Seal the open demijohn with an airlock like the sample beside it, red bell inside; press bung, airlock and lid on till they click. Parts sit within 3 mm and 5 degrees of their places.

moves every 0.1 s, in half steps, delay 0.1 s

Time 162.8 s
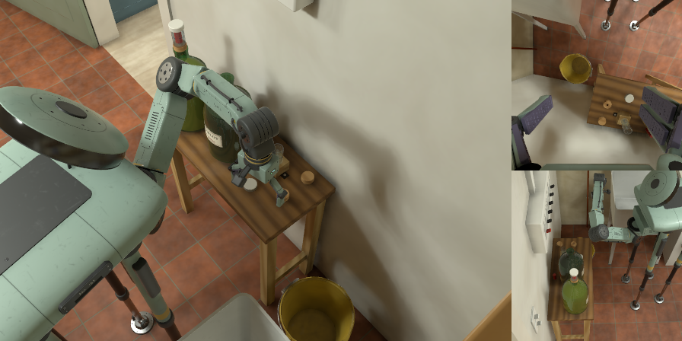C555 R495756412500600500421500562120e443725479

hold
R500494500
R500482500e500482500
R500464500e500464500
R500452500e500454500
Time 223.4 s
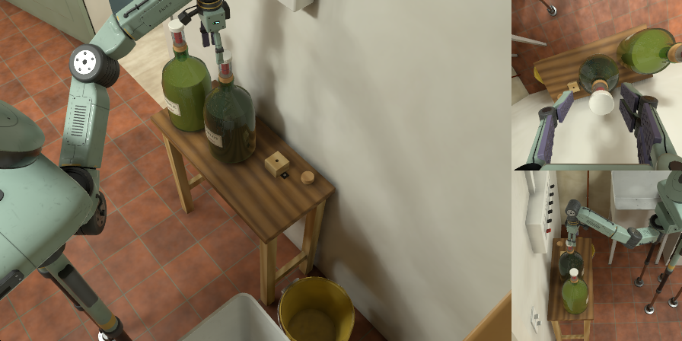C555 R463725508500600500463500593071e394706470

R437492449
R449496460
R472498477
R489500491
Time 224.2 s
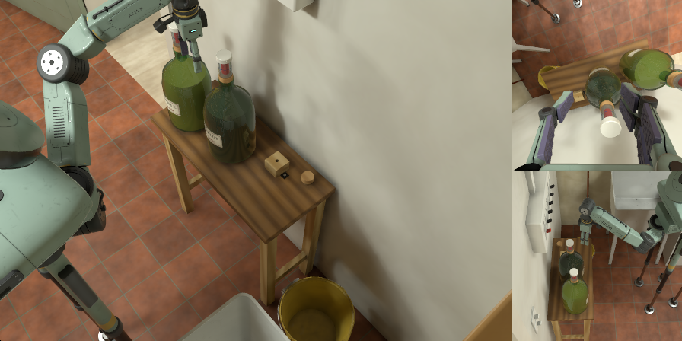C555 R451723498500600500463500593071e376703469

hold
hold
hold
hold
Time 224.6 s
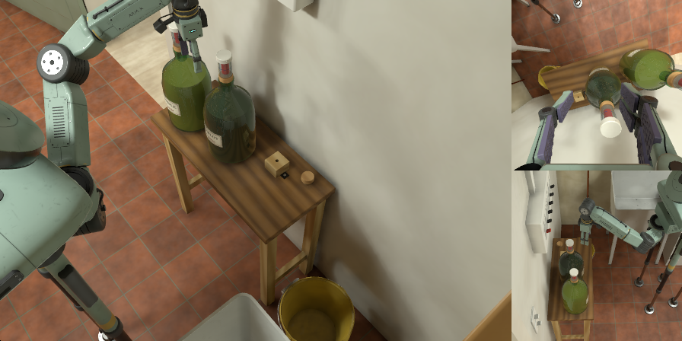C555 R451723498500600500463500593071e376703469

hold
hold
hold
hold
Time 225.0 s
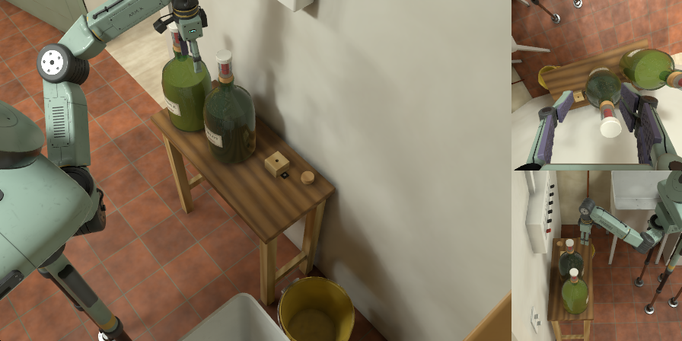C555 R451723498500600500463500593071e376703469

done
